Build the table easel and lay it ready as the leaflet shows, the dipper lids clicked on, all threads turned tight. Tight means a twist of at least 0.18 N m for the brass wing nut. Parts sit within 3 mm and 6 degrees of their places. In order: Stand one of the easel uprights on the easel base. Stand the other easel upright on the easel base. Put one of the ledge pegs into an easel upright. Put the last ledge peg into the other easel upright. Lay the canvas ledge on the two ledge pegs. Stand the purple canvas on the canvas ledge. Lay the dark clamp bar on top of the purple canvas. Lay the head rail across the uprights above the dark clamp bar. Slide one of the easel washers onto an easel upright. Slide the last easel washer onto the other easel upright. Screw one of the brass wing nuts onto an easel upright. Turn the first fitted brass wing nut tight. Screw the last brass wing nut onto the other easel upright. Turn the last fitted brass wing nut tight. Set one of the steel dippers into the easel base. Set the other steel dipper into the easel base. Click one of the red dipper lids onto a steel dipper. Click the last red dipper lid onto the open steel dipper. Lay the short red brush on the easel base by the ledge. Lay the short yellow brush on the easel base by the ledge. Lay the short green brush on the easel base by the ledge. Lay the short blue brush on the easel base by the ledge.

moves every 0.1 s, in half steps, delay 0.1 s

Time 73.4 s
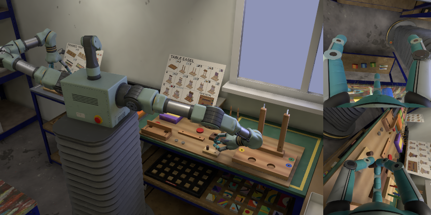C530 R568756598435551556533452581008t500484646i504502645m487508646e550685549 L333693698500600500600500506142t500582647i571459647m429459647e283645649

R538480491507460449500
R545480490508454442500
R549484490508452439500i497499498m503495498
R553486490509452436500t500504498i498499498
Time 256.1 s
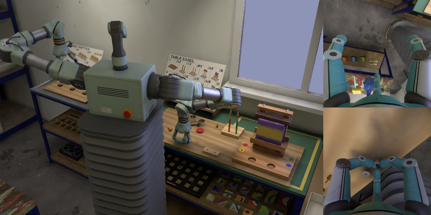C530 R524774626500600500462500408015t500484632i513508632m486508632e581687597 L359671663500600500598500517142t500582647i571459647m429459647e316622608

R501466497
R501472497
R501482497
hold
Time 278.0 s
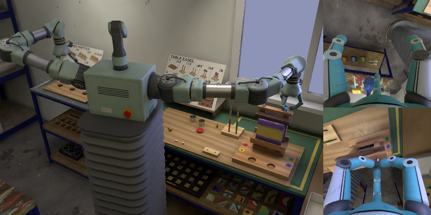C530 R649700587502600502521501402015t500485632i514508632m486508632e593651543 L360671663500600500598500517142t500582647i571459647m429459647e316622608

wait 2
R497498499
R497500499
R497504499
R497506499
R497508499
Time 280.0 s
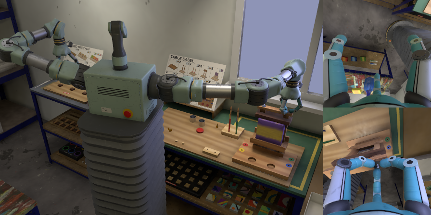C530 R649704587502600502521501402015t500485633i514508632m486508632e593652542 L359671663500600500598500517142t500582647i571459647m429459647e316622608

Rt500497500i502501500m498501500
Rt500496500i503502500m497502500
Rt500495500i504503500m496503500
Rt500493500i504503500m495503500
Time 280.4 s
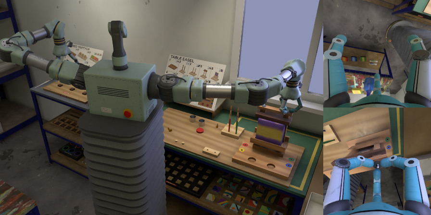C530 R649704587502600502521501402022t500481632i517509632m484509632e593652542 L360671663500600500598500517142t500582647i571459647m429459647e316622608

Rt500494500
Rt500497500
Rt500500501m499500501
hold
hold
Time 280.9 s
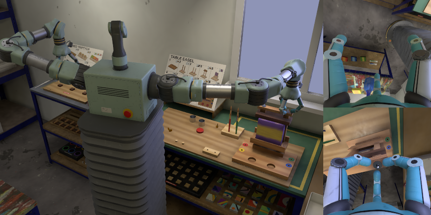C530 R649704587502600502521501402030t500477633i520511632m480511633e593652542 L359671663500600500598500517142t500582647i571459647m429459647e316622608

R499490498
R498482496
R495472498502502499500
R488466499502508499500
R479460502500518500500
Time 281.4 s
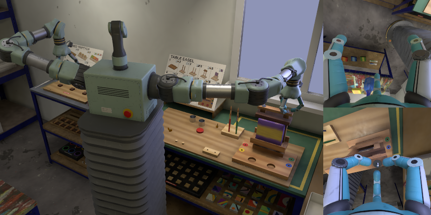C530 R649702587502600502521502402030t500477633i520511632m480511633e593651542 L360671663500600500598500517142t500582647i571459647m429459647e316622608

R466456504500530500500
R449458511500544500500
R434462517500558500500
R423468525501568502500
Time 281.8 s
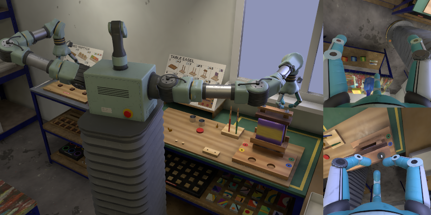C530 R643695589503600502503502400030t500477633i520511632m480511633e592652539 L360671663500600500598500517142t500582647i571459647m429459647e316622608

R414472534501574502500
R408480544503578501500
R403488551503580501500
R400496560501580502500
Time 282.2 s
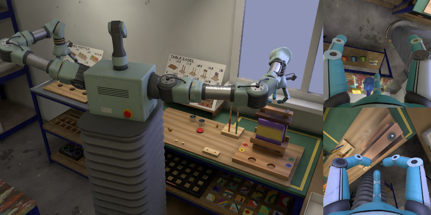C530 R630692595504600501462502407030t500477633i520511632m480511633e592652537 L359671662500600500598500517142t500582647i571459647m429459647e316622608

R400504567502580504500
R401512573502580504500
R401520577504580503500
R403528581504580503500
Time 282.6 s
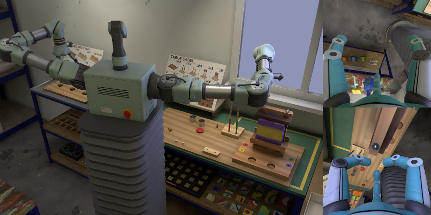C530 R614693606503600500426502433030t500477633i520511632m480511633e593651542 L359671663500600500598500517142t500582647i571459647m429459647e316622608

R404534584504580503500e507488564
R406542588502580504500
R410550591501580502500
R414558590503580501500
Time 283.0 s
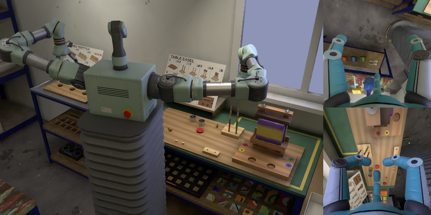C530 R599699621503600500404502472030t500477633i520511632m480511633e595649553 L359671663500600500598500517142t500582647i571459647m429459647e316622608

R419566590503580501500
R425574589504580503500
R431582588504580503500
R439590586504580503500
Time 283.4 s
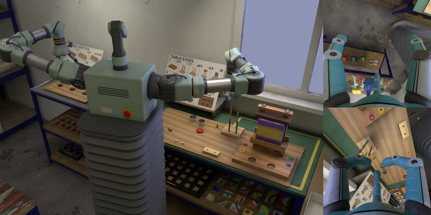C530 R586710636502600499401502516030t500477633i520511632m480511633e595652569 L359671663500600500598500517142t500582647i571459647m429459647e316622608

R446598585503580501500
R454604581503580501500
R464612578503580501500e473562586
R476620569504580503500
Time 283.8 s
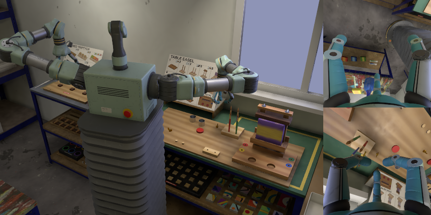C530 R577727651501600499418502557030t500477633i520511632m480511633e592662584 L359671663500600500598500517142t500582647i571459647m429459647e316622608

R486626564503580501500
R498632556503578501500
R507632548503576501500
R513624538503568501500
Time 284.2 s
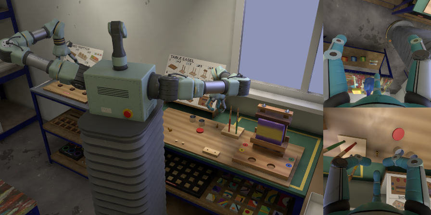C530 R575748662500600499451501587030t500477633i520511632m480511633e586674595 L359671663500600500598500517142t500582647i571459647m429459647e316622608

R517610527503558501500
R517584518502544499500
R513560511502530499500
R509532504502518499500
